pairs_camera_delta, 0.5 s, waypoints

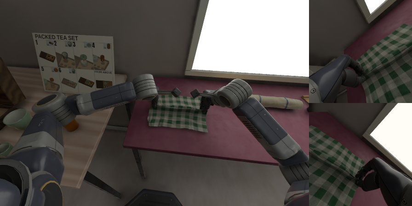R 233 26 606, 0 67 75, 12 -74 66, 0, tips 14 35 125, 23 49 125, 7 50 125, -10 40 59, -21 40 53. L -2 6 623, 0 67 75, -10 74 -66, 0, tips 15 -36 125, 24 -51 126, 7 -51 126, -10 -40 59, -21 -39 53. Base. Camera 1284, 0 -67 -74

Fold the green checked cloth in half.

R: position x=+0 y=-3 z=-6 rotation rx=+0.4 ry=+0.1 rz=-0.2 thumb thumb_x=+3 thumb_y=+20 thumb_z=-7 index index_x=-2 index_y=-9 index_z=-4 middle middle_x=-1 middle_y=-8 middle_z=-3 ring ring_x=-1 ring_y=+2 ring_z=-2 little little_x=+0 little_y=+2 little_z=-2 | L: position x=-1 y=-3 z=-6 rotation rx=+0.4 ry=+0.0 rz=+0.0 thumb thumb_x=+2 thumb_y=-21 thumb_z=-8 index index_x=-3 index_y=+11 index_z=-5 middle middle_x=-2 middle_y=+10 middle_z=-5 ring ring_x=+0 ring_y=-1 ring_z=-2 little little_x=+0 little_y=-1 little_z=-2 | base forward=+0 left=+0 turn_left=+0.0
